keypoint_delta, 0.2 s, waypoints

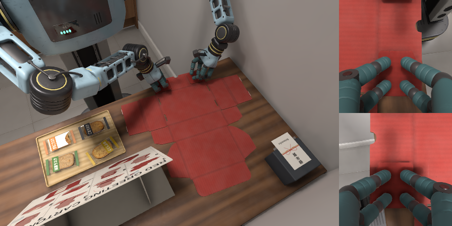R -13 745 573, 39 91 14, 33 0 -94, 11, tips 19 -14 131, 19 14 131, -19 14 131, -19 -13 131. L 141 745 625, -39 91 -14, -33 0 94, 12, tips 19 14 131, 19 -14 131, -19 -14 131, -19 14 131. Base. Camera 774, 3 87 50, 100 -3 0

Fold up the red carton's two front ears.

R497471494499499505502499496t500500500i500501500m500500501r500500501 L507471499501500495498500503t500500500i500500500m500500500r500501501 B500500500
